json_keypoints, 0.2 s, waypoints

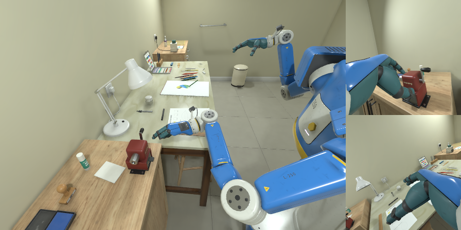R 405 -424 345, 53 74 -42, 83 -56 4, 96, tips 15 -12 123, 21 106 124, 4 106 125. L 662 174 129, 75 20 -63, -27 -78 -57, 32, tips 15 -14 124, 15 -79 125, 6 -44 74. Base. Camera 397 600 598, 34 -74 -58, -92 -39 -5
{"right": {"points": [341.8, -512.1, 395.3, 356.9, -390.9, 342.0, 452.7, -456.2, 347.0], "thumb": [15.0, -12.0, 123.1], "index": [21.2, 105.6, 124.3], "middle": [4.0, 106.3, 125.3]}, "left": {"points": [572.0, 150.6, 204.8, 655.0, 153.9, 114.3, 669.2, 194.5, 144.0], "thumb": [15.2, -14.0, 124.2], "index": [15.4, -78.8, 125.1], "middle": [6.3, -43.8, 73.8]}, "base": [0.0, 0.0, 0.000]}

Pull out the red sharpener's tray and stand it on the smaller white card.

{"right": {"points": [341.7, -512.2, 395.4, 356.9, -391.0, 342.1, 452.6, -456.2, 347.2]}, "left": {"points": [562.7, 156.5, 193.9, 648.3, 157.7, 105.7, 656.9, 203.5, 130.4], "thumb": [15.2, -13.6, 124.3], "index": [15.7, -78.3, 125.1], "middle": [6.3, -43.9, 73.1]}, "base": [0.0, -0.1, 0.000]}
